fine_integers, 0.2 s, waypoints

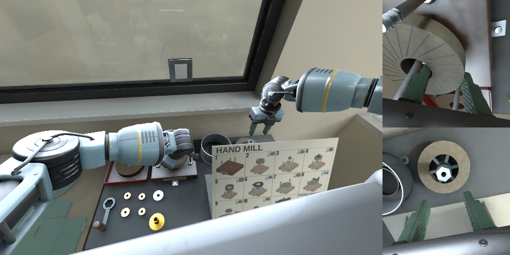R 481 -395 963, -2 -1 -100, -11 -99 1, 51. L 478 3 874, 33 26 -91, -80 60 -11, 45. Base. Head -12 45. Camera 106 -17 1435, 69 -15 -71, -21 -98 0
48145,-39540,96255,31292,-1782,-255,5102,47824,316,87392,-12446,24138,1180,4528,0,0,0,-2101,7845

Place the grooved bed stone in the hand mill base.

48070,-39565,96230,31332,-1904,-228,5102,47814,320,87390,-12449,24070,1073,3144,-60,-2,0,-2084,7853
